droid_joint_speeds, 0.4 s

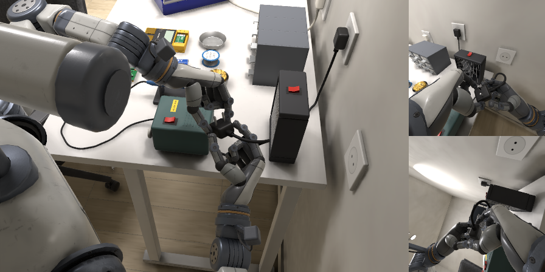R joints 9 40 -44 120 54 18 86, 389 8 908, 5 88 47, 100 -7 1, 25, tips 15 19 124, 15 75 125, 6 43 70, -10 40 64, -21 39 56. L joints 94 61 -80 135 70 -58 92, 394 38 908, -3 -59 -80, -100 3 1, 17, tips 15 -23 124, 15 -67 125, 6 -44 65, -10 -41 58, -22 -40 53. Torso joints 404. Camera 87 -321 1411, 40 52 -75, 80 -61 0

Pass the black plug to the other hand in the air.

[0.01, 0.04, -0.02, -0.02, -0.01, 0.05, 0.03, 0.63, 0.000, -0.012, 0.000, 0.000, 0.012, 0.000, 0.000, 0.000, 0.011, 0.000, 0.000, 0.002, 0.000, 0.000, 0.006, 0.00, 0.00, 0.00, 0.00, 0.00, 0.00, 0.00, 0.97, 0.000, 0.000, 0.000, 0.000, 0.000, 0.000, 0.000, -0.001, -0.007, 0.000, -0.002, -0.003, -0.001, -0.002, -0.003, 0.000]
